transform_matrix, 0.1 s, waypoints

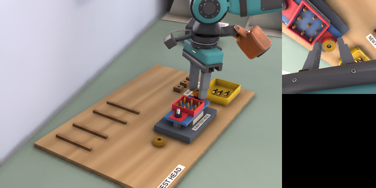R 579 265 86, 0 0 -100, 83 -56 0, 36. Camera 200 1178 575, 46 -76 -46, -84 -53 5
matrix: 0.556 0.831 -0.001 0.579 0.831 -0.556 -0.002 0.265 -0.002 0.001 -1.000 0.086; gripper: 0.036

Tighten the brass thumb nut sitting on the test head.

matrix: -0.038 0.999 0.000 0.580 0.999 0.038 -0.003 0.264 -0.003 0.000 -1.000 0.086
